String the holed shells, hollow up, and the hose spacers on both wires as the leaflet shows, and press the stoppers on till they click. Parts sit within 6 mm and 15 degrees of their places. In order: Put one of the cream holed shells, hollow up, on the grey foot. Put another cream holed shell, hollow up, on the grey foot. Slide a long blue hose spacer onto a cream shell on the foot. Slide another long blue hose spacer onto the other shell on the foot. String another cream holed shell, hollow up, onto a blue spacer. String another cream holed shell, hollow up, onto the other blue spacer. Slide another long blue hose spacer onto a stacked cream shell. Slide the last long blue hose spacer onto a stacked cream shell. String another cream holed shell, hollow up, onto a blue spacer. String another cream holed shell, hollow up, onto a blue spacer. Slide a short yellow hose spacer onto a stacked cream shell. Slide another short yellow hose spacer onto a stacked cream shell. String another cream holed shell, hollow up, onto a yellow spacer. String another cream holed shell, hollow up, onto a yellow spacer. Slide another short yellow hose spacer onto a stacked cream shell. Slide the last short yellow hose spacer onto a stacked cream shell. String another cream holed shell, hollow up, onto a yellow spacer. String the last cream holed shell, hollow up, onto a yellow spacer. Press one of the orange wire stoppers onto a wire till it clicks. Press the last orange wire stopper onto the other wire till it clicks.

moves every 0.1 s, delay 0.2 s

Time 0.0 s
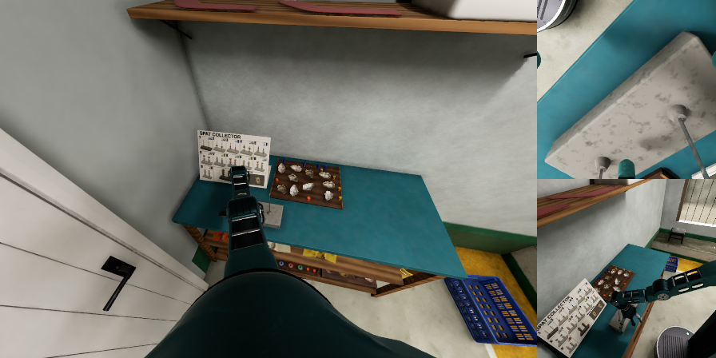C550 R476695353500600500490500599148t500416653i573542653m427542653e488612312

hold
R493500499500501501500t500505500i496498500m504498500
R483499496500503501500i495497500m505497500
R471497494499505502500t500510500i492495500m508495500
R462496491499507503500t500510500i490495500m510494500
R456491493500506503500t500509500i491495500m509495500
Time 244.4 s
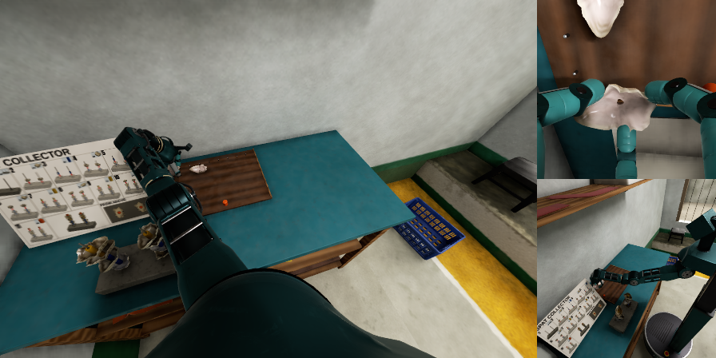C550 R406637377491599513473510404041t500470653i523513652m474515652e450590304

R500497500e500496500
R500492500e500491500
R500486500e500486500
R500481500e500482500
R500477500e500479500
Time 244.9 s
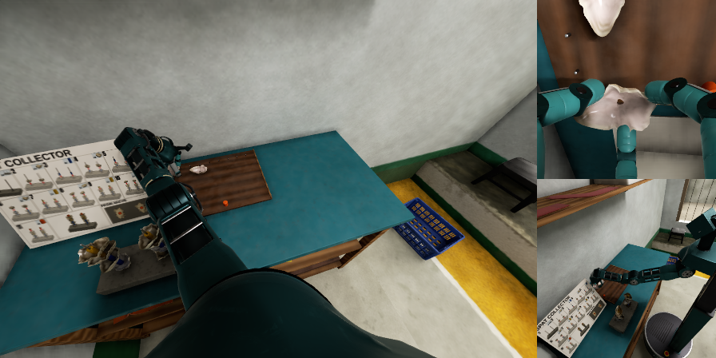C550 R406637377491599512473510404041t500470653i523513652m474515652e450590304

R500473499e500478501
R500475499e500478500
R500478500e500478500
R500481500e500479501
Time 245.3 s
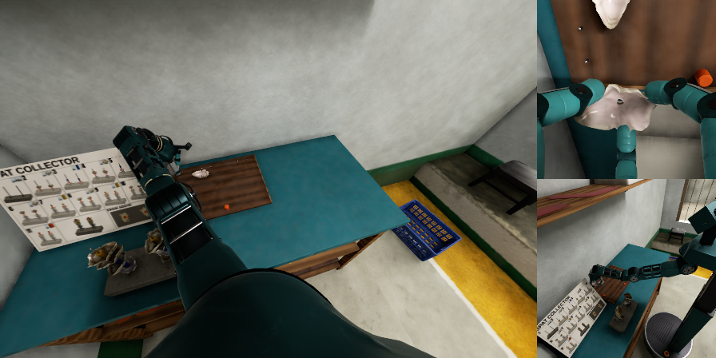C550 R406636377491599513473510404041t500470653i523513652m474515652e450589304

R501482500e501481500
R501479500e501479500
R500477500e500477501
R500479500e500478500
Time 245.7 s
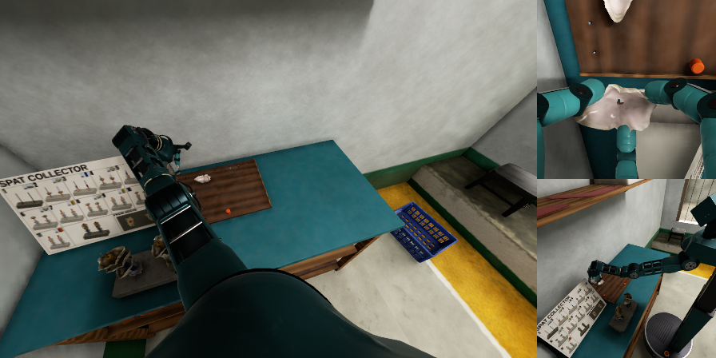C550 R406636377491599512473510404041t500470653i523513652m474515652e450589304

R500478500e500479500
R500479500e500480500
R500479500e500480500
R500480500e500480500
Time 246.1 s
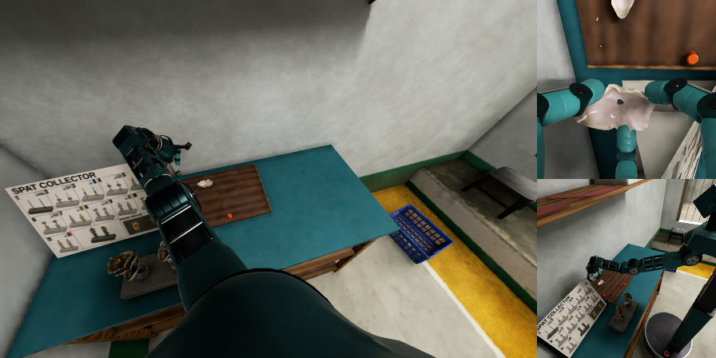C550 R406636377491599512473510404041t500470653i523513652m474515652e450589304

R500482500e500481500
R500482500e500481500
R500481500e501481500
R500480500e501481500
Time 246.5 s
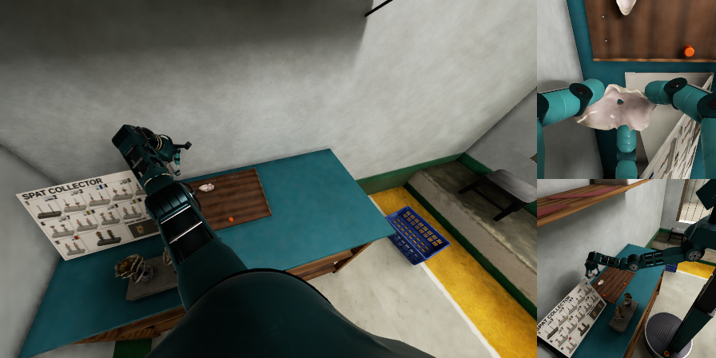C550 R406635377491599512473510404041t500470653i523513652m474515652e450589304

R500481499m509496497e501481500
R500483499m510496497e501480500
R500487500m510496497e501483500
R501494500m510496497e501492500
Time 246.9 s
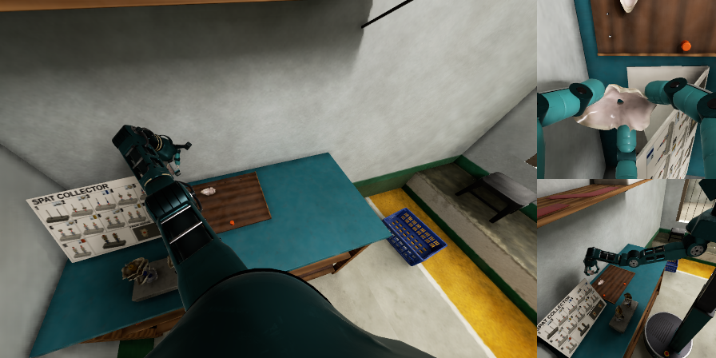C550 R406636377491599512473510404041t500470653i523513652m474515652e450589304

Ri493496498m510496497
Rm510496497
Rm510496497
Rm510496497
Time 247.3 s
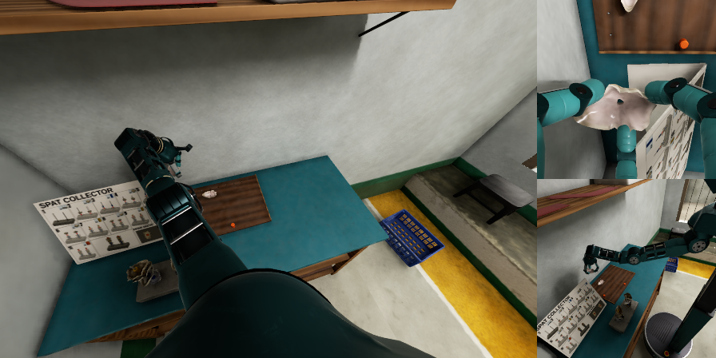C550 R406638377491599512473510404041t500470653i523513652m474515652e450590304

Rm510496497
R501497494500498500500m510496497
R504495483499496500500m510496497
R508495471499493501500m510496497
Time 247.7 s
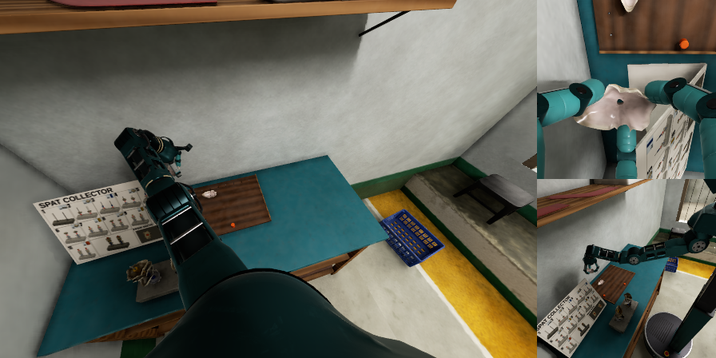C550 R406637376491599512474510404041t500470653i523513652m474515652e450590304

R512495462499491501500t500507497m510496497
R514497455499489500500m510497497
R514499451499488500500m510497497
R514502450499488500500t500507498m510497497
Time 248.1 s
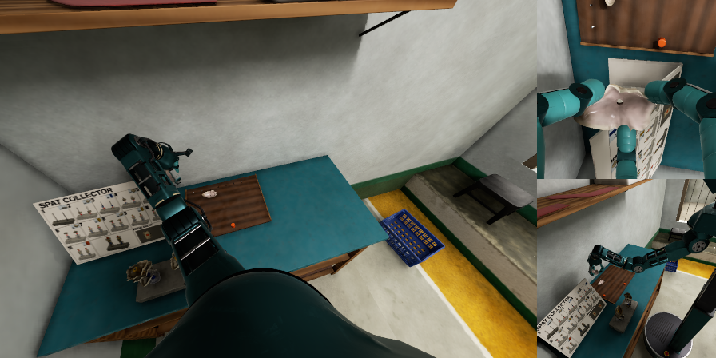C550 R410635363488599511484509402041t500470652i523513652m474515652e454606297

R515504450498487500500m510497497
R515505450498487500500m510497497
R515506450498486500500m510497497
R514507451498486501500m510497497
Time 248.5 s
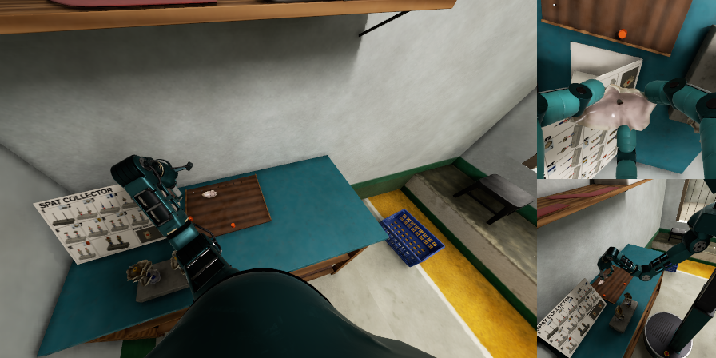C550 R416636342486599508503508400041t500470652i523513652m474515652e460622287

R514508451499486501500m510497497
R514510451499485500500m510497497
R513511453498485500500m510497497
R512511457498486501500m510497497
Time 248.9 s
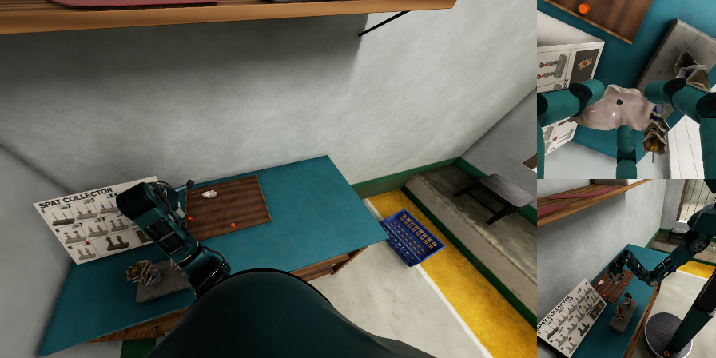C550 R422639321483598504523508403041t500470652i523513652m474515652e467634275

R510511462499487501500m510497497
R509510468499489500500i493496497m510497497
R507509475499491500500m510497497
R505507483499493500500m510497497
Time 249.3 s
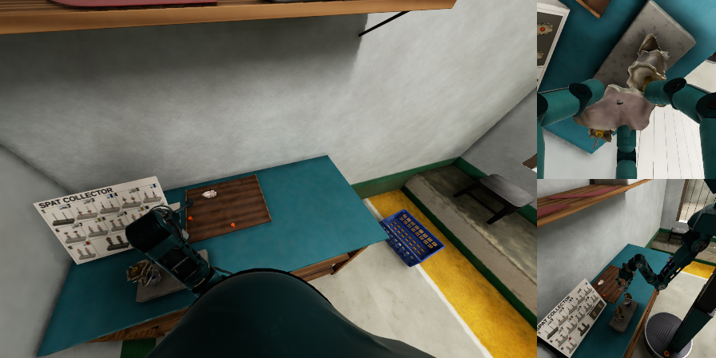C550 R427644303482598500542508410041t500470652i523513652m474515652e475641265

Rm510497497
Rm510497497
Rm510497497
Rm510497497
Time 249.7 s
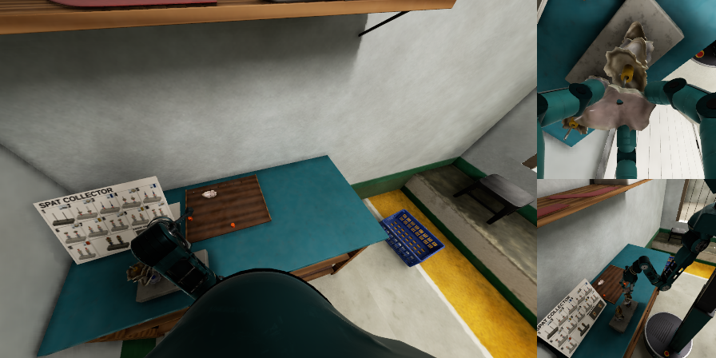C550 R429646297482598498549507413041t500470652i523513652m474515652e479644260

R500501500m510497497
R500506499m510497497
R500509499m510497497
R500508499m510497497
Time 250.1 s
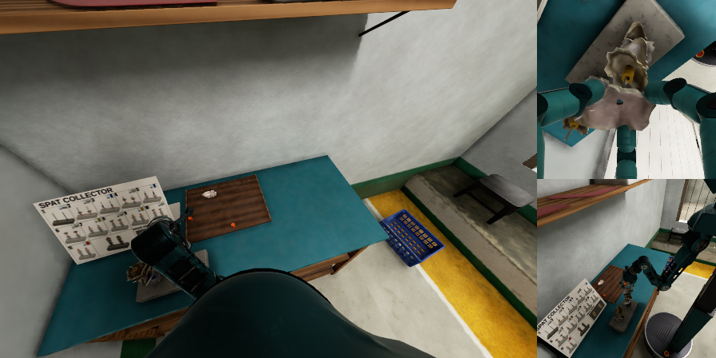C550 R429646297482598498549507413041t500470652i523513652m474515652e480644260

R500506500m510497497
R500505501m510497497
R500504500m510497497
R500502500m510497497
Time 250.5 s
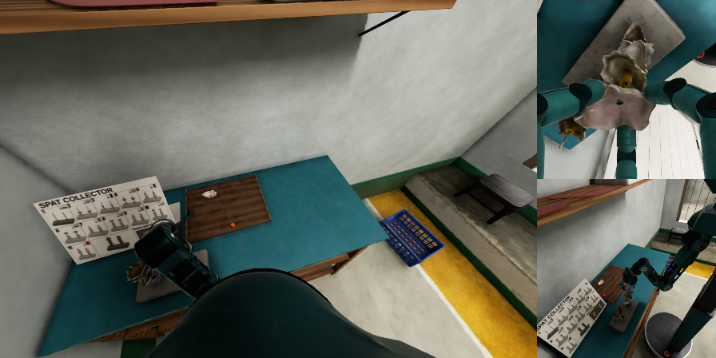C550 R429650297482598498549507413041t500470652i523513652m474515652e482645259

Rm510497497
Rm510497497
Rm510497497
R500503500m510497497
R500510500m510497497
R500514499t500504499i496498499m506498499
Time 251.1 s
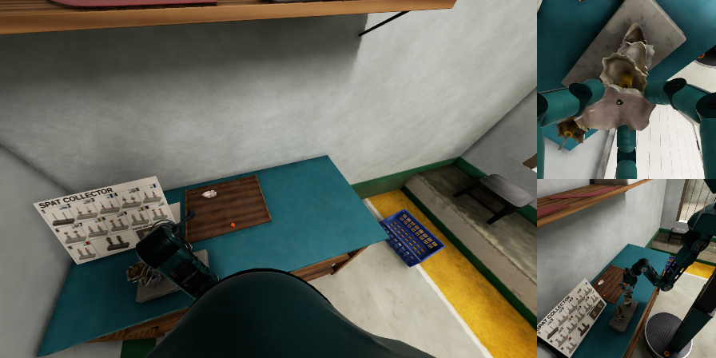C550 R429651297482598498549507413041t500470652i523513652m474515652e483646258

R500510499t500501500i499500500m501500500
R501505500t500499500i501500500m499500500
Rt500498500i501501500m499501500
Rt500498500i502501500m499501500
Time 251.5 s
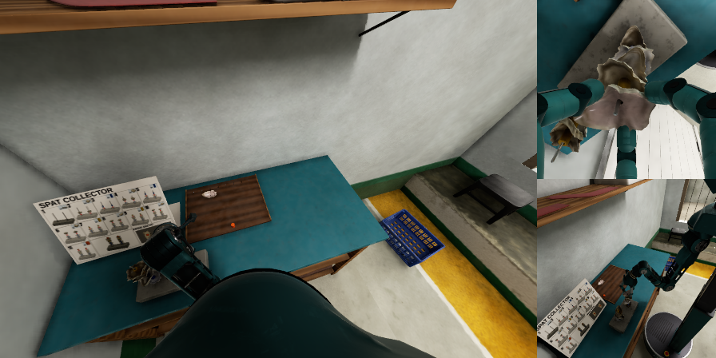C550 R429655296482598497549507413042t500469652i523513653m473515653e485647256

Rt500498500i502501500m498501500
Rt500493500i509505500m494504500
Ri509505500
Rt500496500
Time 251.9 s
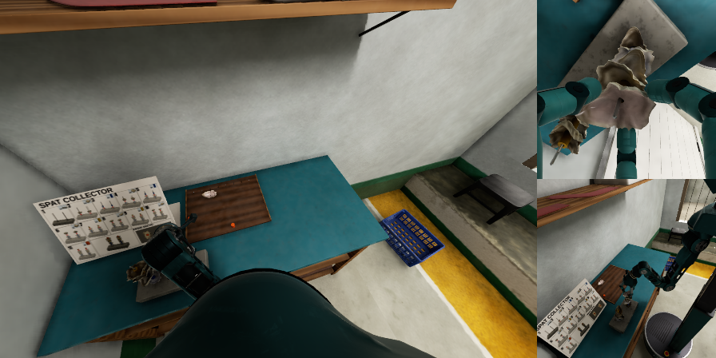C550 R429655297482598498549507413047t500467653i525515653m472516653e486647256

Rm498501499
R500498500
R500486500
R500474501500503501500
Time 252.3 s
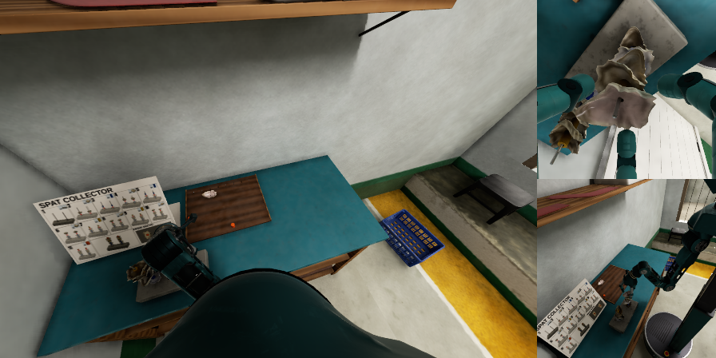C550 R429655297482598498549507413061t500461653i534519653m466520653e486647256

R500474506500516504500
R500480512499531507500
R501487516500537512500
R501490517502537516500
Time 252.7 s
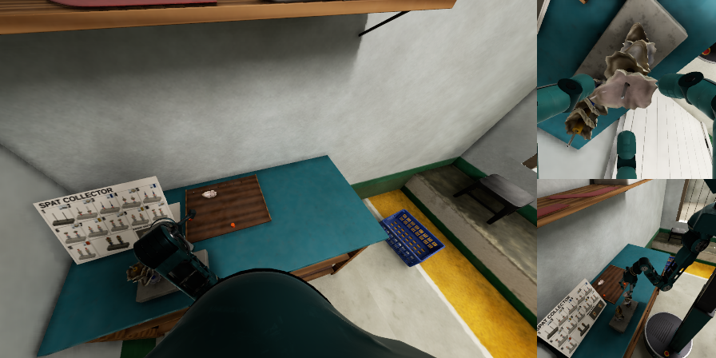C550 R429647298479598500540508409062t500461653i534520653m466520652e481645259

R501492518502537519500
R501493519500536520500
R501494519499534522500
R501495519499533524500
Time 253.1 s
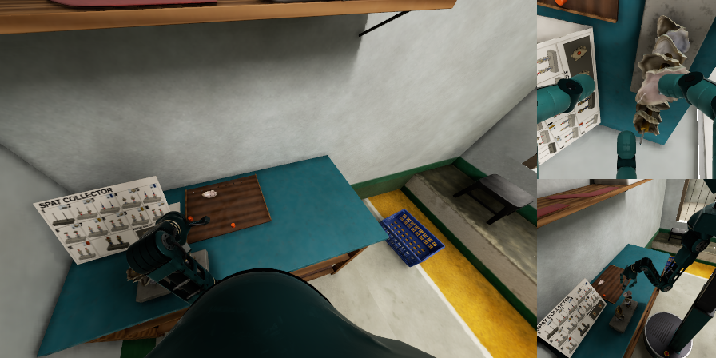C550 R429642306461591517483511402062t500461653i534520653m466520652e481645258

R500495519498531526500
R500495519497530528500
R501496519496528530500
R501496519496526532500
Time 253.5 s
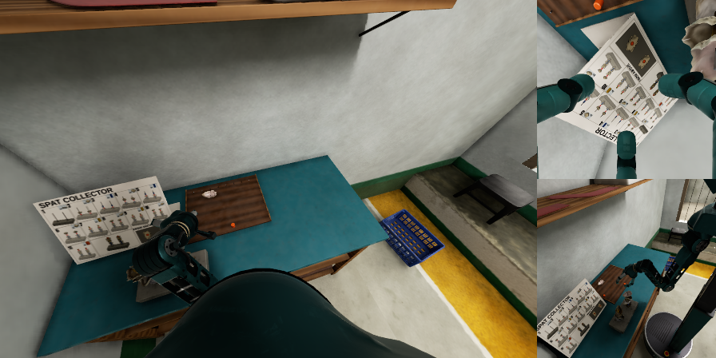C550 R428639314445574538438494422062t500461653i534520653m466520652e484646256

R500496520495524534500
R500495521493522535500
R500495522490520535500
R500495523487518535500t500501500i499500500
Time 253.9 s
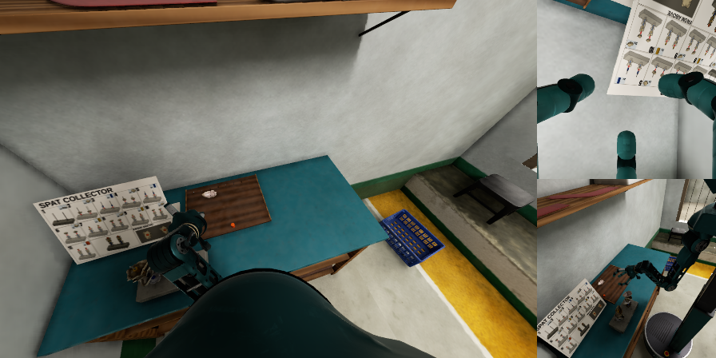C550 R428637323435549558424455452062t500461653i534520653m466520652e490648254

R500496524484517534500m501499500
R500496523483515531500
R500496515489509519500
R500498505496503507500
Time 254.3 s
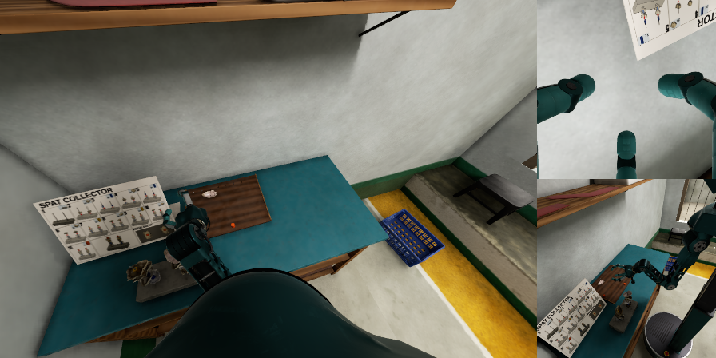C550 R428634334434526570449415484061t500461653i534519653m466520652e492648255

hold
hold
hold
hold
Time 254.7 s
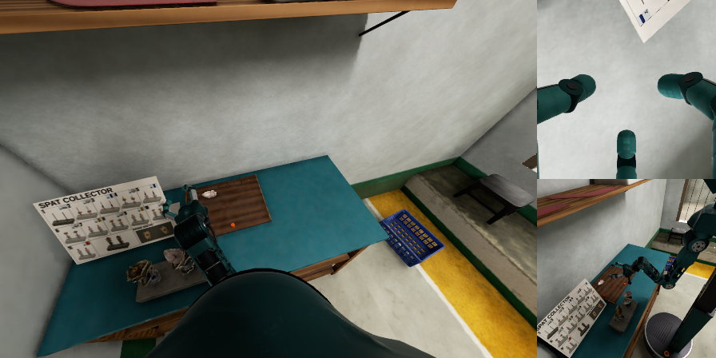C550 R428633337435522573464407496060t500462653i533519653m467519652e492648257

R500498511489505512500
R500496522479510524500
R499495527474513528500
R499495526472514527500
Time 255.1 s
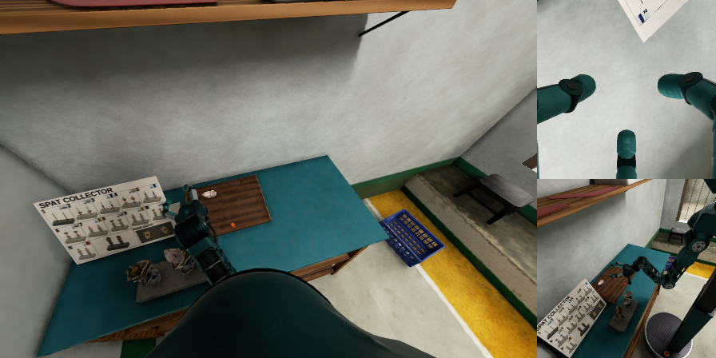C550 R428633339436522573470405503060t500462653i533519653m467519652e491647259

R499494526470514524500
R500494525469514522500
R500494524467516519500
R499494523466517515500
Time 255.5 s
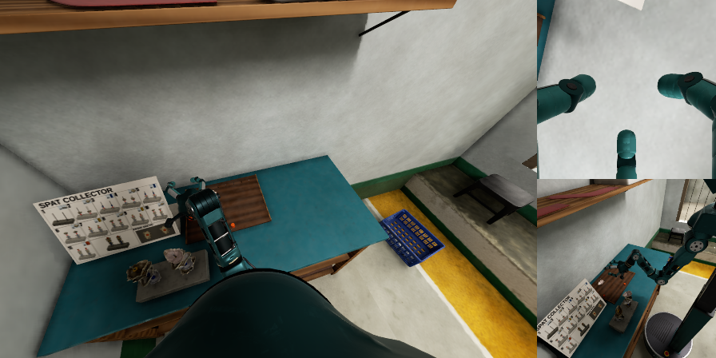C550 R427631350442529576513411544060t500462653i533519653m467519652e488643272

R499494522465518511500
R499495521465519508500
R499495521465521505500
R499496520465522502500
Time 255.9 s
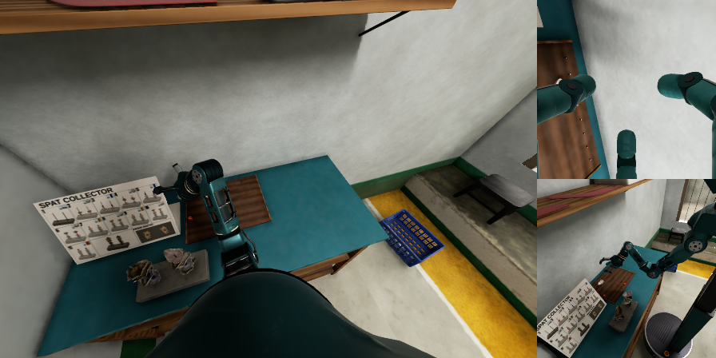C550 R427629360451553569546448572060t500462653i533519653m467519652e484633289

R499496519466524499500
R499496520467525497500
R498496520469527496500
R498496521472530496500
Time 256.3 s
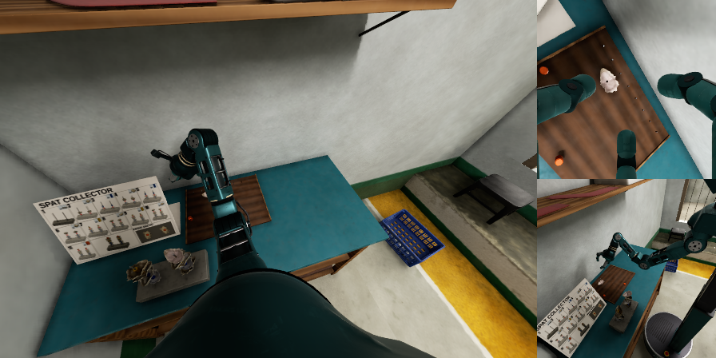C550 R427628368469583546571488569060t500462653i533519653m467519652e478617305

R499497522477533496500
R500498523481536496500
R500499524487538498500
R499499525493540499500
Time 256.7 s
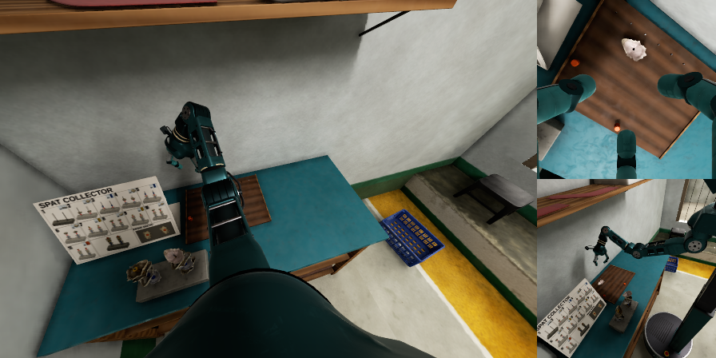C550 R427627376488598516594506533060t500462653i533519653m467519652e474596316

R499499526497539500500
R499499523499535501500
R500501515501522501500
R500501506502508500500
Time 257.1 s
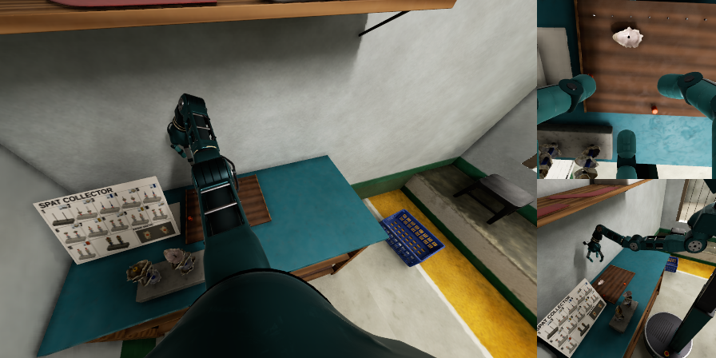C550 R427626386496600505597505475060t500462653i533519653m467519652e472582320

hold
hold
R500501500
hold
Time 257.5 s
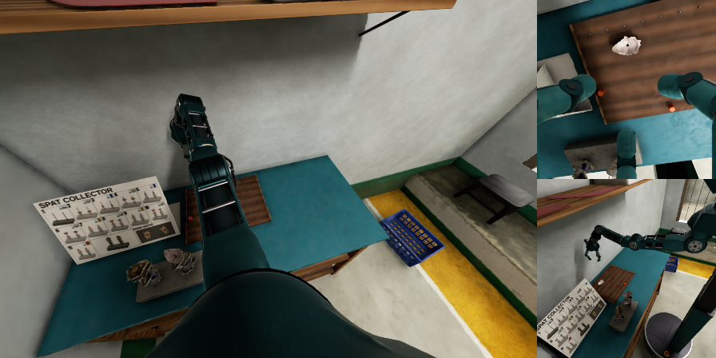C550 R427626390496600506590506456060t500462653i533519653m467519652e471581320

R500501500
R500501500
hold
hold
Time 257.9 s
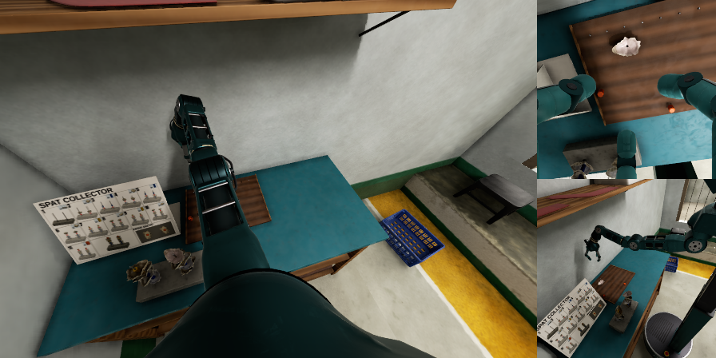C550 R427626390496600506590506457060t500462653i533519653m467519652e471582320

R500501500
R500505500e500503500
R500510500e500508500
R500514500e500513500
R500518500e500517500
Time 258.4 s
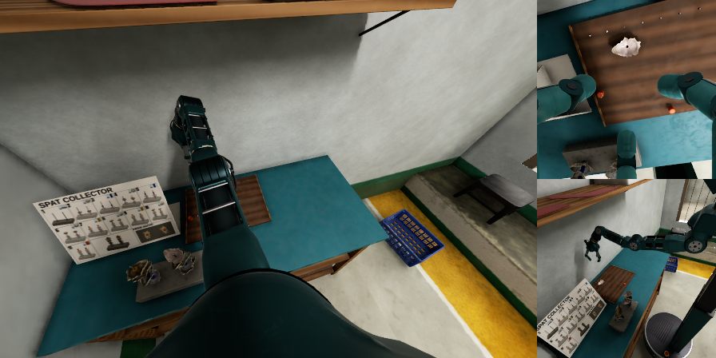C550 R427627390496600506590506457060t500462653i533519653m467519652e471581320

R500520500e500518500
R500518500e500517500
R500516500e499516501
R500518500e499518501
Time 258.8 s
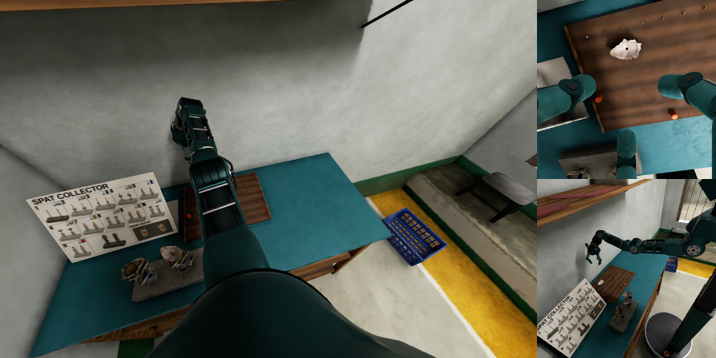C550 R427629390496600506590506457060t500462653i533519653m467519652e471582319

R500519500e500519500
R500518500e500518500
R500516500e499517501
R501518500e499519501
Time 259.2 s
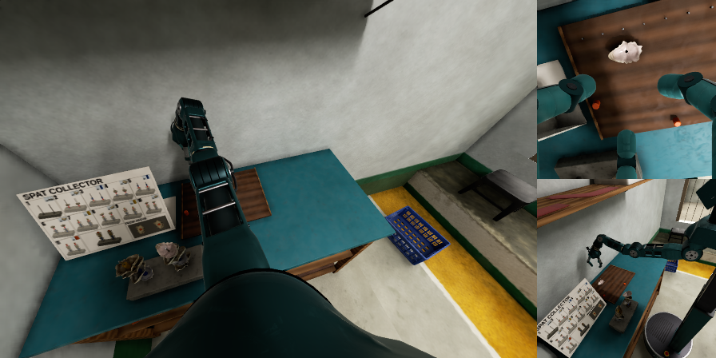C550 R427629390496600506590506457060t500462653i533519653m467519652e471582319

R501520500e500520500
R500518500e500518500
R500517500e499517501
R500518500e499517500
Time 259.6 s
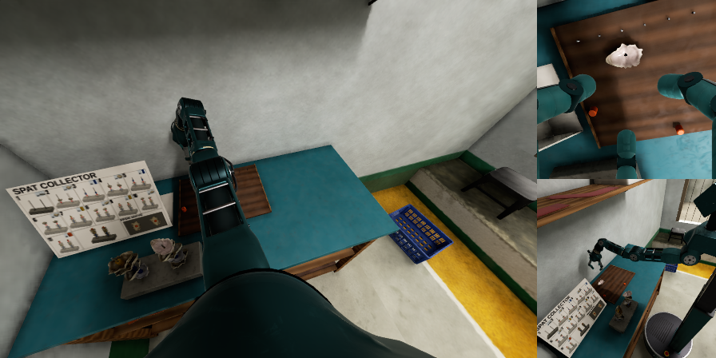C550 R427629390496600506590506457060t500462653i533519653m467519652e471582319

R500517500e500517500
R500517500e500517500
R500516500e500517500
R500517500e500517500
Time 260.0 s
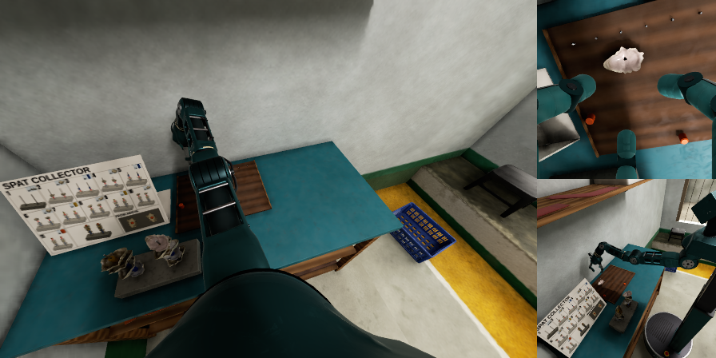C550 R427629390496600506590506457060t500462653i533519653m467519652e471581319

R500516500e500516500
R500516500e500516500
R500517500e500517500
R500517500e500518500
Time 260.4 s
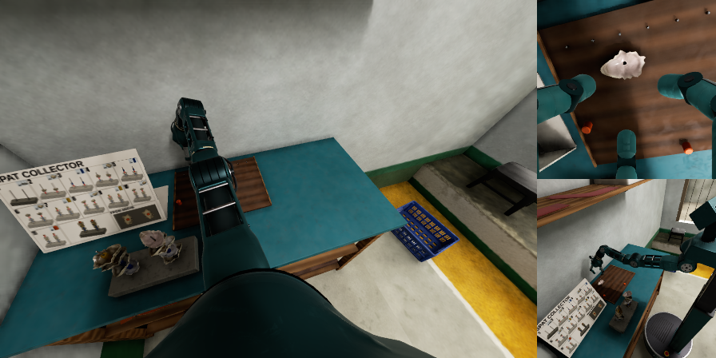C550 R427629390496600506590506457060t500462653i533519653m467519652e471582319

R500518500e500518500
R500518500e500518500
R500518500e500518500
R500518500e500519500
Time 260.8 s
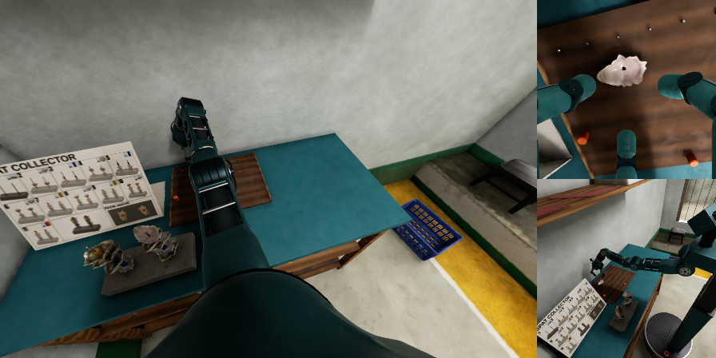C550 R427629390496600506590506457060t500462653i533519653m467519652e471581319

R500519500e500520500
R500519500e500520500
R500516500e500518500
R500511500e500515500
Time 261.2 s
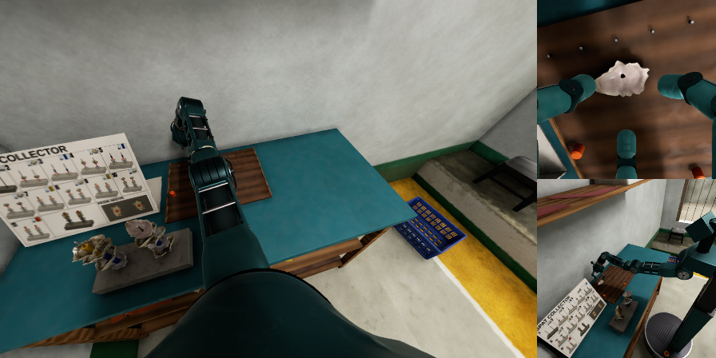C550 R427628390496600506590506457060t500462653i533519653m467519652e471581319

R500506500e500509500
hold
hold
hold
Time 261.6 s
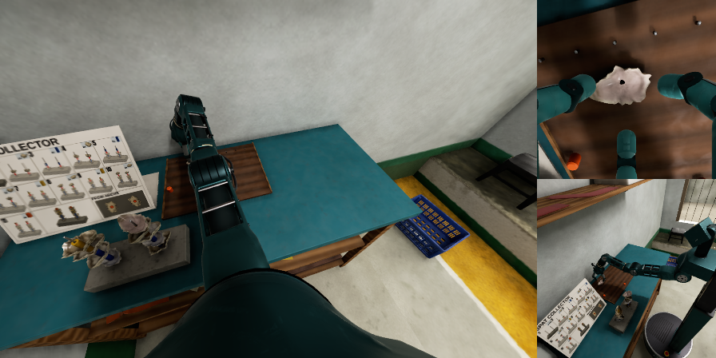C550 R427626390496600506590506457060t500462653i533519653m467519652e471581320

hold
R501515500
R501527500499501499500t500502500i498499500m502499500
R500529500t500504499i496497499m504498499
R499520501t500501500i498499500m501499500
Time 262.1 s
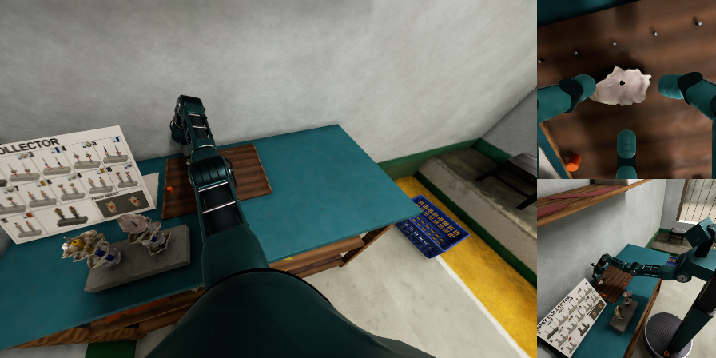C550 R427628390496600506590506457060t500462653i533519653m467519652e471582320

R500514500
R500508500
R500505500
hold
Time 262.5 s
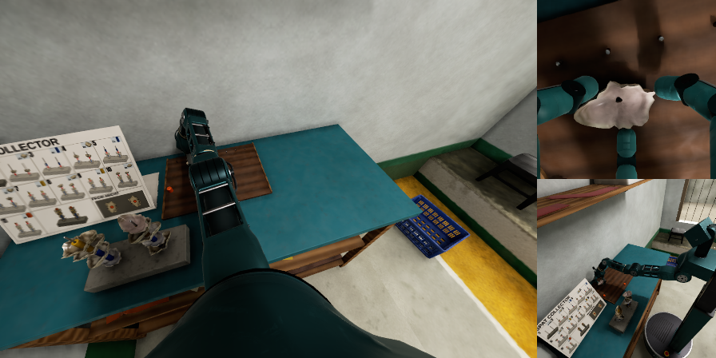C550 R427638390497600505590505456055t500464652i531518652m469518652e471583319

hold
R500499500t500503500i497498500m502499500
Rt500505500i495497500m504498500
Rt500505500
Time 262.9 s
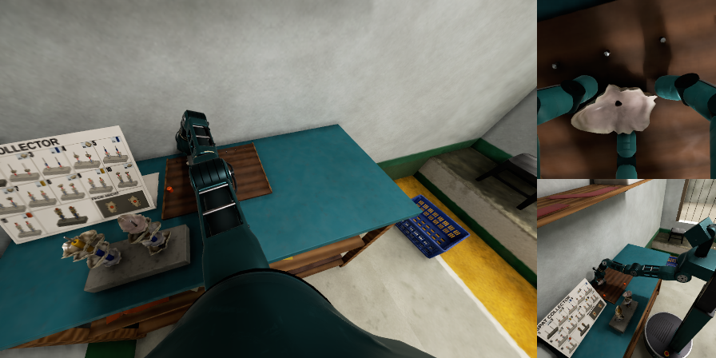C550 R427639390497600505590505456056t500463653i531518653m469518652e471583319

Rt500505500i495497500m504498500
Rt500505500i495497500m504498500
Rt500505500i495497500m504498500
Rt500501499i498499499m501500500
